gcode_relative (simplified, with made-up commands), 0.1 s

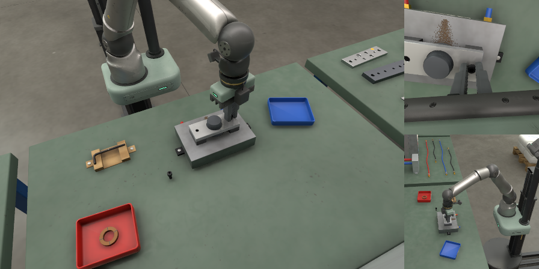R 575 217 945, 0 0 -100, -24 97 0, 12. Camera 990 -28 1443, -59 22 -77, 39 92 -4

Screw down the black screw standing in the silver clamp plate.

G91 G1 X0.0 Y0.0 Z0.0 A0.0 B0.1 C-12.6 S0.0
